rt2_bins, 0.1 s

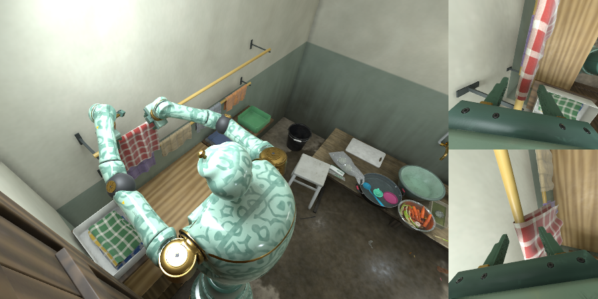R 628 -100 1463, 63 1 -77, -77 0 -63, 62. L 636 104 1466, 26 -1 -96, -96 -1 -26, 61. Base. Camera -186 322 2275, 41 -50 -76, -75 -66 4

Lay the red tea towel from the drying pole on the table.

0 130 128 126 128 128 128 112 129 128 125 128 128 128 114 128 128 128
